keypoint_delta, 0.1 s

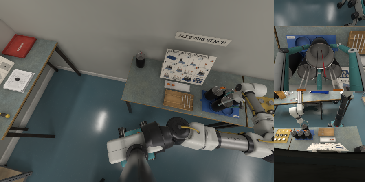R 710 1003 280, 0 100 0, -74 0 68, 83, tips 0 -46 199, 42 25 199, -42 25 199. Base. Camera 1159, -1 93 36, 100 1 0

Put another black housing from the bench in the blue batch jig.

R499499500490501510512501490t500519497i470486494m530486494 B500500500
